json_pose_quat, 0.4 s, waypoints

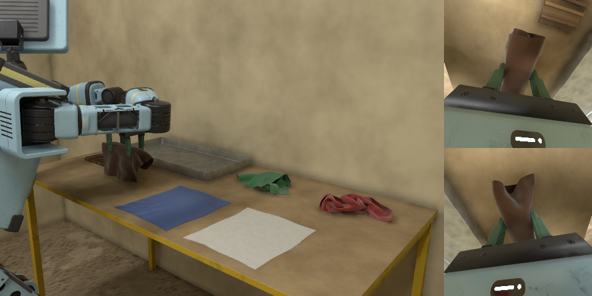R 512 -65 925, 1 0 -100, -100 -1 -1, 50. L 511 55 926, 0 -1 -100, 100 1 0, 50. Base. Camera -471 -1357 1366, 73 63 -26, 65 -76 1
{"right": {"position": [0.512, -0.065, 0.925], "rotation": [0.002, -0.709, 0.705, -0.002], "gripper": 0.050}, "left": {"position": [0.511, 0.055, 0.926], "rotation": [0.003, 0.705, 0.710, -0.005], "gripper": 0.050}, "base": [0.000, 0.000, 0.000]}

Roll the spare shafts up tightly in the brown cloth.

{"right": {"position": [0.498, -0.065, 0.914], "rotation": [0.002, -0.708, 0.706, -0.003], "gripper": 0.047}, "left": {"position": [0.497, 0.055, 0.915], "rotation": [0.003, 0.705, 0.709, -0.005], "gripper": 0.047}}
